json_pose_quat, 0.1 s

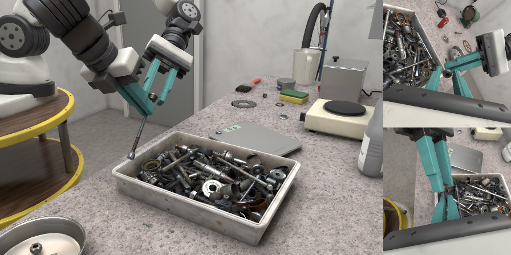R 612 74 170, 15 58 -80, 96 9 25, 6. L 605 112 188, 22 -81 -54, -65 -54 54, 29. Camera 1032 -426 403, -48 78 -40, 85 52 0
{"right": {"position": [0.612, 0.074, 0.170], "rotation": [0.135, -0.610, -0.727, -0.284], "gripper": 0.006}, "left": {"position": [0.605, 0.112, 0.188], "rotation": [0.403, 0.838, -0.262, 0.256], "gripper": 0.029}}

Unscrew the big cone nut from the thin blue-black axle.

{"right": {"position": [0.612, 0.074, 0.171], "gripper": 0.000}, "left": {"position": [0.604, 0.113, 0.188], "rotation": [0.334, 0.750, -0.454, 0.346]}}
